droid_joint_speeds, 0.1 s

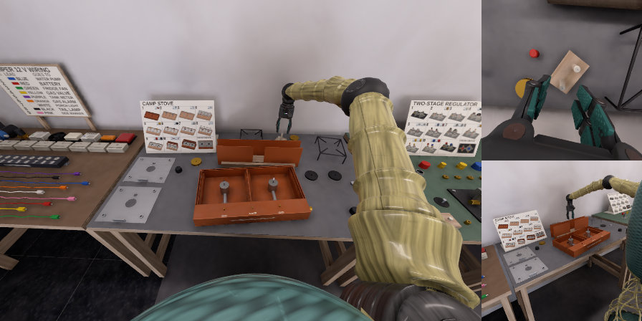R joints 106 37 35 49 -48 -69 31, 945 -567 95, 0 0 -100, 55 83 0, 50. Torso joints 678. Base. Head -18 43. Camera 130 -27 692, 70 -23 -68, -31 -95 0

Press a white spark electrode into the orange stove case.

[-0.15, -0.04, -0.02, -0.06, 0.05, 0.09, 0.00, 0.68, 0.001, 0.000, 0.000, 0.00, 0.00, 0.00]
